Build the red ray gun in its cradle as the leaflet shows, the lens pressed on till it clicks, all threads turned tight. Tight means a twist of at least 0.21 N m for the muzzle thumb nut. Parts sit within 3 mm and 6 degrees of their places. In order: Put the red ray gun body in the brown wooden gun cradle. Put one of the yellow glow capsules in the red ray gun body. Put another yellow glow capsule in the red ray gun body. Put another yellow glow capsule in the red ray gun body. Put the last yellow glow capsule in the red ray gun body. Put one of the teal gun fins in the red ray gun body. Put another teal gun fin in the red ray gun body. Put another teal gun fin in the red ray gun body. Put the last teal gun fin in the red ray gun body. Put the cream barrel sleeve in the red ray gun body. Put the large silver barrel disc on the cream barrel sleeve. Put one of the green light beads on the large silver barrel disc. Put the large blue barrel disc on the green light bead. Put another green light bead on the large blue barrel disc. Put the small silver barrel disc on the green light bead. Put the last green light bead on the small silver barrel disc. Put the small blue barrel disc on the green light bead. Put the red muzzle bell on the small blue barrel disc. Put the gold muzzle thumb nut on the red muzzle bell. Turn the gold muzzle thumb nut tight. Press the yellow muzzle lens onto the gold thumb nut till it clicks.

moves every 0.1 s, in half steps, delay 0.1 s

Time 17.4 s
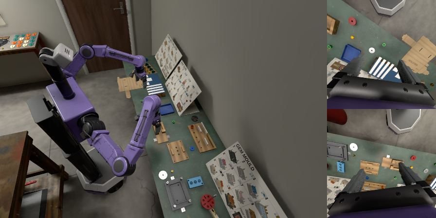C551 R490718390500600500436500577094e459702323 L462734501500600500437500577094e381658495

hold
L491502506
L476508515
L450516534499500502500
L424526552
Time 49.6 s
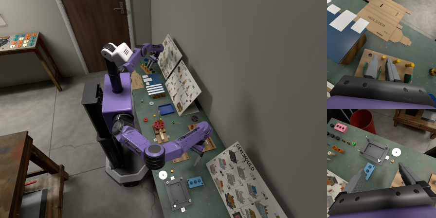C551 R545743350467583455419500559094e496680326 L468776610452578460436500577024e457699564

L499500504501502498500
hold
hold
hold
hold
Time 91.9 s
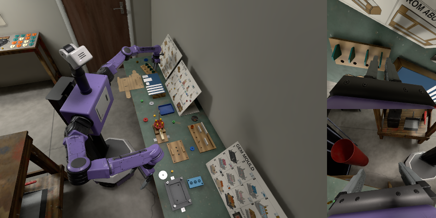C551 R472743319456583465438500578094e419680309 L485777607491599494555500416022e426703559

hold
hold
hold
L500506500
L498516499e499510502
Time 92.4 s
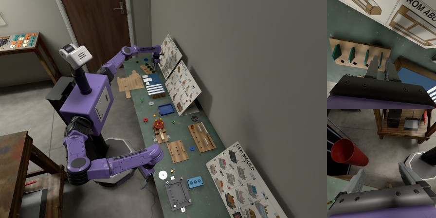C551 R472743318456583465438500578094e419680309 L485777607491599495555500416022e426703559

L498530499498502499500
L497538501
L497538501
L498532499
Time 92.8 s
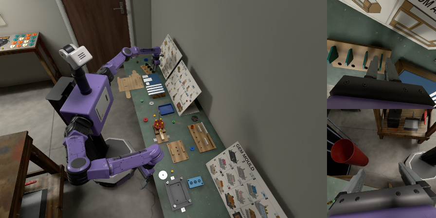C551 R472743319456583465438500578094e419680309 L484782607491599494554499416022e428705558

L498522499
L498514499
hold
hold
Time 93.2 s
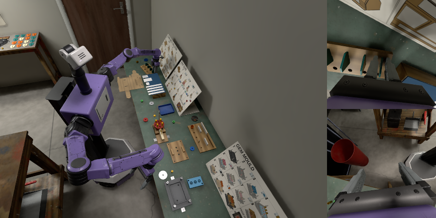C551 R472743318456583465438500578094e419680309 L484786607491599494554499416022e428706558

hold
L500500500500500500478
hold
hold
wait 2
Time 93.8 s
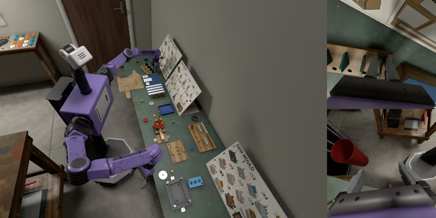C551 R472743318456583465438500578094e419680309 L484787607491599494554499416021e429706558

hold
hold
hold
L500492500
L500480500
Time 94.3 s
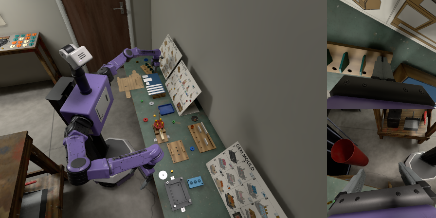C551 R472743318456583465438500578094e419680309 L484787607491599494554499416004e429706558

L500464500
L498452496500498500500
L498438474500492500500
L499430448500486500500
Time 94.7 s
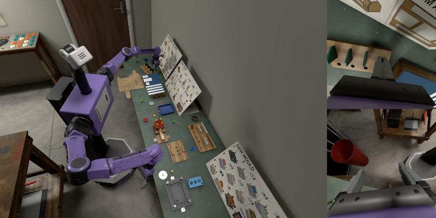C551 R472743318456582465438500578094e419680309 L484778606492599494556500417004e423704560

L502430419499478502500
L504438401499474502500
L508456385499472502500
L512472378499472502500
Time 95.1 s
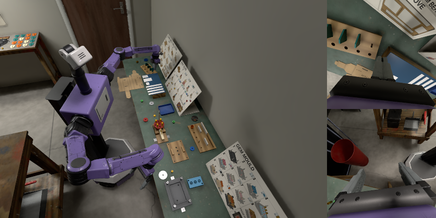C551 R471743318456583465438500578094e419680309 L485767592493600493566500425004e412707563

L514484372499470502500
L515490370497470501500
L515492368497470501500
L515492368497472501500
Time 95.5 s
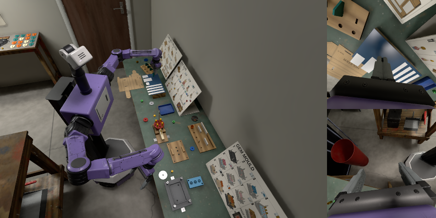C551 R472743318456583465438500578094e419680309 L487764568495600493579500438004e407711563

L515492368497472501500
L515492368497470501500
L516492369497470501500
L516490369499470502500
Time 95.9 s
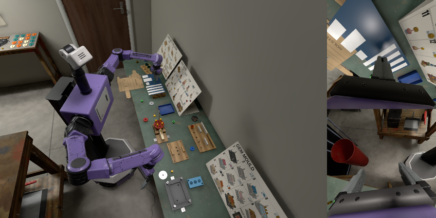C551 R472743318456583465438500578094e419680309 L490763544496600492589499454004e409710563

L515492368499472502500
L515492368497472501500
L515492368497470501500
L515492368497470501500e567456475
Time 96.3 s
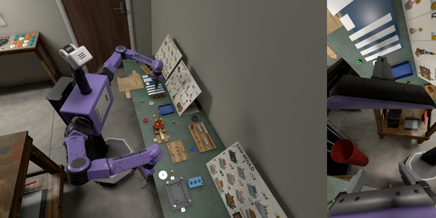C551 R472743318456583464438500578094e419680309 L493761520498600491596500471004e417703562

L515492368497470501500
L515492368497472501500
L516492369497472501500
L515492368497472501500
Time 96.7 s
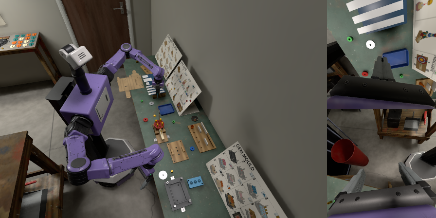C551 R472743319456583464437500578094e419680309 L496759497499600491599500490004e430694556

L515494368498470499500e579456433
L512498368498470499500e576462426
L505510371497470501500e573468421
L500522375497472501500e568474418
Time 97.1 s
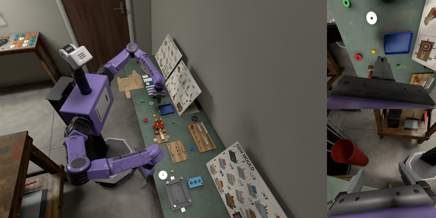C551 R472743318456583464438500578094e419680309 L498758473501600491600499509004e445685543

L493530385497474501500e559484419
L491534400498476499500e550492425
L490532418498480499500
L490528436497484501500
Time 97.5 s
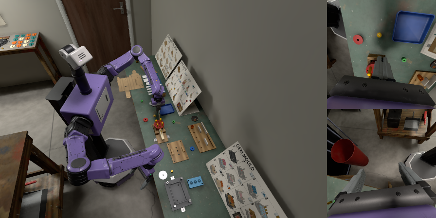C551 R472743318456583465438500578094e419680309 L497763452503600491597499525004e456681528

L493520454497490501500
L496514471499494502500
L498508484500496500500
hold
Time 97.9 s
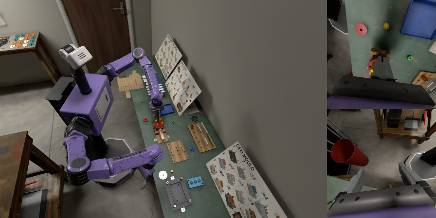C551 R472743318456583465438500578094e419680309 L496767444503599490595500531004e460680520

hold
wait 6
L498504499
L498506499
L498506499
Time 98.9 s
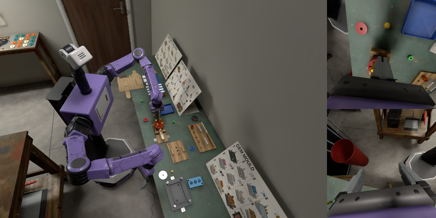C551 R472743318456583465438500578094e419680309 L496767444504599490595500531004e461680519

hold
hold
L500500500
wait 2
L500502500
L500504500
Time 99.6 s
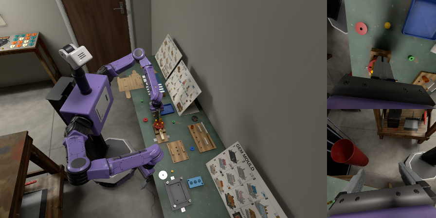C551 R472743318456583465438500578094e419680309 L496768444503599491595500531004e461681519

L500506500
hold
L500502500
hold
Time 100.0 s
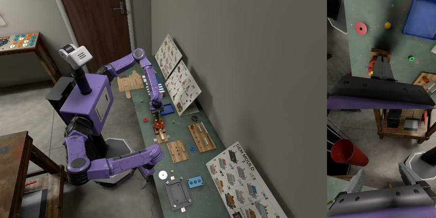C551 R472743318456583465438500578094e419680309 L496769444503599490595500531004e461681519

hold
L500502500
hold
L500504500
L500506500
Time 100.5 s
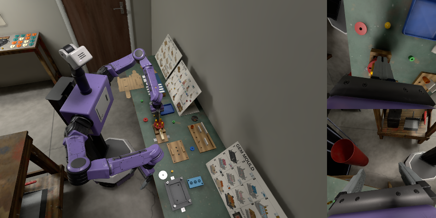C551 R472743318456583465438500578094e419680309 L496769444503599491595500531004e462681519

L500510500
L500512500
L500510500
L500506500
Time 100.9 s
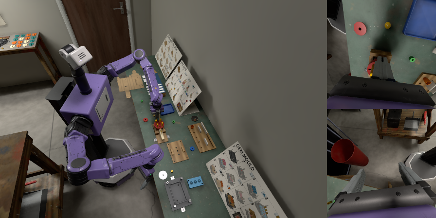C551 R472743318456583465438500578094e419680309 L496771444503599491595500531004e462682518

L500504500
hold
hold
hold
L500500500500500500510
